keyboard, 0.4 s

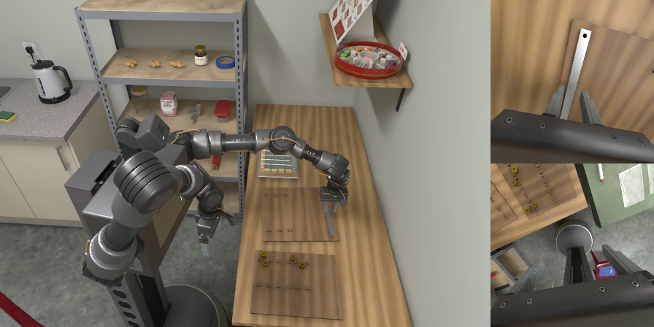R -111 937 710, 0 100 0, -25 0 -97, 110. L 366 1200 1061, 0 100 0, -100 0 0, 30. Base. Camera 1268, -1 66 75, 100 1 0

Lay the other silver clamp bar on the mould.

L> f31 w27
